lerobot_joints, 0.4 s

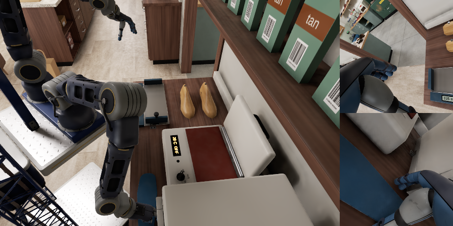R joints 85 64 -32 115 116 58 -153, 128 -591 920, 0 0 -100, 59 -80 0, 80, tips 12 -7 104, 20 86 105, 5 86 105, -8 34 55. L joints -28 1 4 116 -34 35 55, 602 -59 1311, 0 0 -100, -100 0 0, 81, tips 13 10 103, 18 -89 104, 3 -89 105, -11 -90 102. Torso joints 715. Camera -30 -821 1747, 56 43 -71, 62 -78 1
{"right_j1.pos": 84.8, "right_j2.pos": 63.8, "right_j3.pos": -31.7, "right_j4.pos": 114.8, "right_j5.pos": 115.9, "right_j6.pos": 58.0, "right_j7.pos": -152.7, "right_grip.pos": 99, "right_thumb_x.pos": 12.3, "right_thumb_y.pos": -6.9, "right_thumb_z.pos": 104.3, "right_index_x.pos": 20.1, "right_index_y.pos": 85.7, "right_index_z.pos": 105.2, "right_middle_x.pos": 5.3, "right_middle_y.pos": 85.8, "right_middle_z.pos": 105.2, "right_ring_x.pos": -8.5, "right_ring_y.pos": 33.9, "right_ring_z.pos": 55.3, "left_j1.pos": -27.7, "left_j2.pos": 1.4, "left_j3.pos": 3.9, "left_j4.pos": 116.1, "left_j5.pos": -33.8, "left_j6.pos": 34.6, "left_j7.pos": 54.9, "left_grip.pos": 100, "left_thumb_x.pos": 12.6, "left_thumb_y.pos": 10.3, "left_thumb_z.pos": 103.3, "left_index_x.pos": 17.8, "left_index_y.pos": -89.0, "left_index_z.pos": 104.3, "left_middle_x.pos": 3.4, "left_middle_y.pos": -89.5, "left_middle_z.pos": 105.3, "left_ring_x.pos": -10.6, "left_ring_y.pos": -90.1, "left_ring_z.pos": 102.1, "t1.pos": 714.5}

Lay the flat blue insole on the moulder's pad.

{"right_j1.pos": 85.1, "right_j2.pos": 65.5, "right_j3.pos": -31.3, "right_j4.pos": 114.0, "right_j5.pos": 117.0, "right_j6.pos": 58.3, "right_j7.pos": -153.5, "right_grip.pos": 99, "right_thumb_x.pos": 12.4, "right_thumb_y.pos": -6.3, "right_thumb_z.pos": 104.8, "right_index_x.pos": 20.1, "right_index_y.pos": 85.7, "right_index_z.pos": 105.3, "right_middle_x.pos": 5.3, "right_middle_y.pos": 86.0, "right_middle_z.pos": 105.2, "right_ring_x.pos": -8.5, "right_ring_y.pos": 33.9, "right_ring_z.pos": 55.0, "left_j1.pos": -27.7, "left_j2.pos": 1.4, "left_j3.pos": 3.9, "left_j4.pos": 116.1, "left_j5.pos": -33.8, "left_j6.pos": 34.6, "left_j7.pos": 55.0, "left_grip.pos": 100, "left_thumb_x.pos": 12.6, "left_thumb_y.pos": 10.3, "left_thumb_z.pos": 103.3, "left_index_x.pos": 17.8, "left_index_y.pos": -89.0, "left_index_z.pos": 104.3, "left_middle_x.pos": 3.4, "left_middle_y.pos": -89.5, "left_middle_z.pos": 105.3, "left_ring_x.pos": -10.6, "left_ring_y.pos": -90.1, "left_ring_z.pos": 102.1, "t1.pos": 714.6}
